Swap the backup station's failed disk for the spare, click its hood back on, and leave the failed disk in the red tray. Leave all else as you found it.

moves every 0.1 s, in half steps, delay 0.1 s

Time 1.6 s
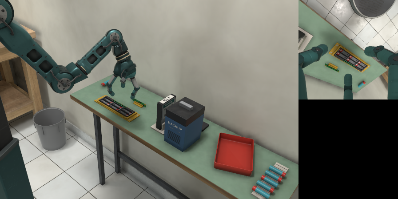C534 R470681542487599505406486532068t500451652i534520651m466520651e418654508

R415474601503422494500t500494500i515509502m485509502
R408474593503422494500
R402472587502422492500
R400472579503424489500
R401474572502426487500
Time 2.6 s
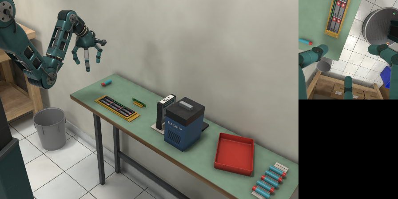C534 R433670573500600500424500436088t500447652i545526652m455526652e399657517

hold
hold
B500500496
B500500485
B500500470
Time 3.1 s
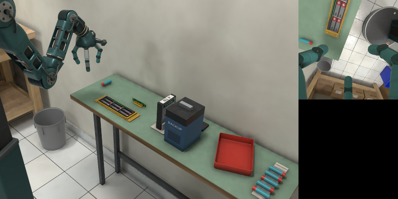C534 R435670572500600500422500437088t500447652i545526652m455526652e400656516

R503500498 B500500455
B500500443
B500500433
R501500497 B500500427
B500500425
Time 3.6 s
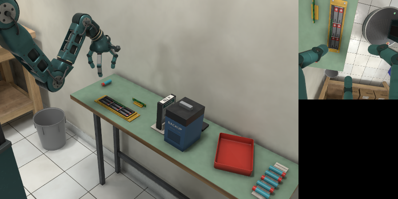C534 R457670557500600500411500455088t500447652i545526652m455526652e411656510

B500500425
R500500500 B500500428
B500500435
B500500446
B500500458
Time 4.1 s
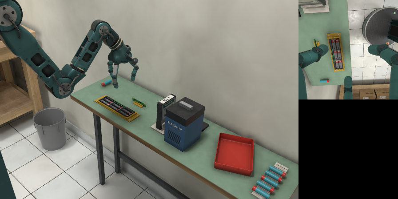C534 R478671535500600500402500478088t500447652i545526652m455526652e421657501

B500500472
R498500504 B500500486
B506500490
B518500481
B533499464
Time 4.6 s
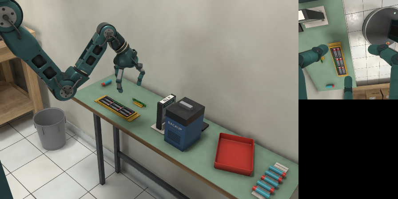C534 R483670529500600500401500486088t500447652i545526652m455526652e426657499

R509504504 B545498448
B555497438
R510504501 B561496432
B562496431
B558496435
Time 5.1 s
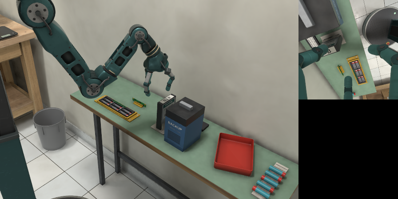C534 R520671520500600500400500508088t500447652i545526652m455526652e456656504

B550497444
B540498456
B527499471
B512499487
R492496502
